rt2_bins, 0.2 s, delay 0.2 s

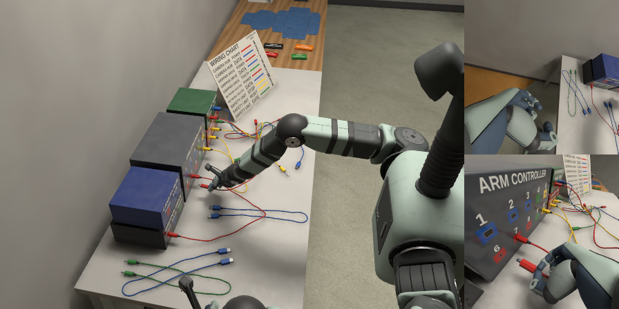R 646 -296 849, 60 20 -77, 1 -97 -24, 0, tips 14 30 91, 16 44 92, 6 37 52, -8 36 47. L 479 316 1152, -11 -84 -53, -63 -35 69, 16, tips 14 -20 90, 14 -59 91, 5 -37 62, -8 -34 55. Base. Camera 338 670 1867, 17 -74 -65, -98 -22 -1

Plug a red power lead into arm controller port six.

0 133 128 126 128 128 128 254 128 128 128 128 128 128 128 128 128 128 128 128 128 128 128 128 128 128 204 128 128 128 128 128 128 128 128 128 128 128 128 128 128 128
